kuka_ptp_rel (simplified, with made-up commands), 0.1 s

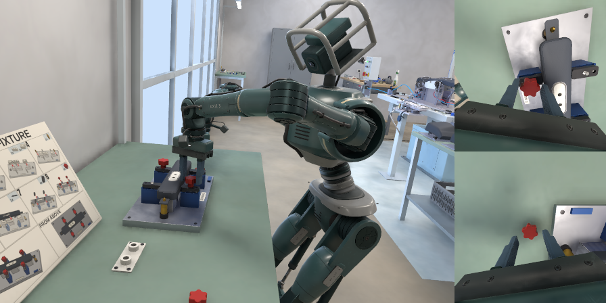R joints 92 50 -95 114 -91 86 -115, 416 -197 58, 0 0 -100, 4 100 0, 49. L joints 111 28 -113 92 108 -77 109, 491 121 107, 1 0 -100, 78 -63 0, 43. Torso joints 357. Base. Camera 622 1113 482, -22 -94 -28, -98 21 7

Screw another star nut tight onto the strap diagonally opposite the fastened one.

L: PTP_REL {A1 0.41, A2 -0.18, A3 -0.61, A4 -0.05, A5 0.45, A6 0.29, A7 12.36}
